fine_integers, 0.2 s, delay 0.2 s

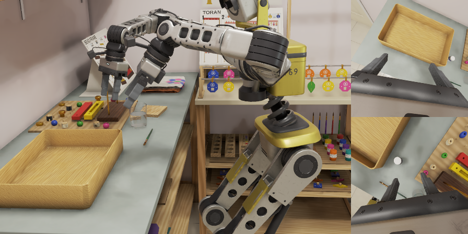R 515 -111 155, 22 8 -97, 53 -85 5, 58. L 460 257 240, 59 -5 -81, -8 -100 0, 110. Base. Camera 506 1539 591, -13 -94 -31, -99 14 -4
51504,-11109,15478,-29765,-8666,-3630,5800,46012,25746,24030,29623,-1230,9663,11000,0,0,0

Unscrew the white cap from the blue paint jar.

53970,-6030,11426,-29199,-11358,-740,4600,46025,25746,24019,29613,-1235,9656,11000,-24,3,3
